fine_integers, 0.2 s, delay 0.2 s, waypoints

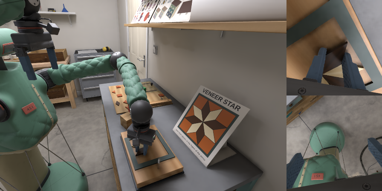R 429 -206 410, 0 0 -100, 0 -100 0, 110. L 766 -228 51, 0 0 -100, -92 40 0, 28. Camera 783 -668 553, -2 89 -45, 100 2 0
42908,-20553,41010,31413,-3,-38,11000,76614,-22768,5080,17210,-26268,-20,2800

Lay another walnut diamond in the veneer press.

42895,-20547,41013,31403,-1,-20,11000,76555,-22762,5055,17216,-26273,-22,4100
